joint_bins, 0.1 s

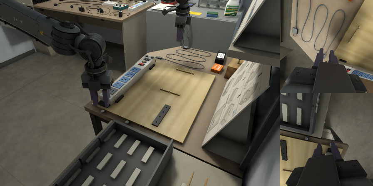R joints -31 16 -9 107 -12 -72 94, 227 -260 85, 3 -8 -100, -91 -42 0, 31. L joints -20 -5 16 107 -18 -86 13, 302 304 135, 0 0 -100, 21 -98 0, 22. Torso joints 681. Base. Camera 616 -615 531, -41 66 -63, 86 51 -3

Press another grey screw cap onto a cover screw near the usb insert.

125 119 133 124 133 131 136 85 132 128 132 125 122 127 119 60 129 128 128 128
